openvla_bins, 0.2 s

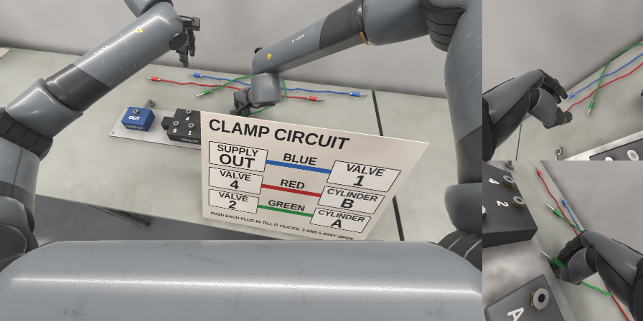R 8 -163 702, 2 45 89, -40 -82 42, 12, tips 16 33 124, 25 63 125, 6 61 125, -13 40 67. L -161 -313 589, -4 44 90, -10 89 -44, 29, tips 16 -24 124, 26 -69 125, 6 -69 125, -13 -40 67. Base. Head 0 62. Camera 559, 0 -47 -88

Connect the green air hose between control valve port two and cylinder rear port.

128 128 128 128 128 128 25 128 126 128 128 129 128 128 124 128 128 128 128 128 128 128 128 128 128 76 128 128 128 128 128 128 128 128 128 128 128 128 128 128 128 128 128
